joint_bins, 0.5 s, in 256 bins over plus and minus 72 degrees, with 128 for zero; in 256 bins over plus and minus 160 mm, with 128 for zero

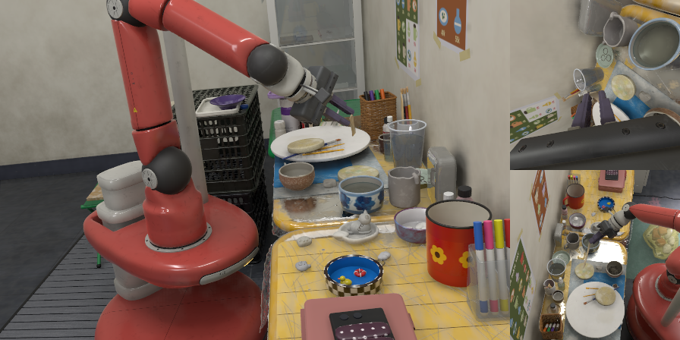R joints -10 -10 7 127 62 50 -15, 399 269 684, 19 75 -64, -1 -65 -76, 15. Torso joints 140. Camera 1093 -564 1010, -72 59 -37, 66 74 -12

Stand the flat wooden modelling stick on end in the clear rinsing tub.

121 129 134 116 121 121 95 1 128
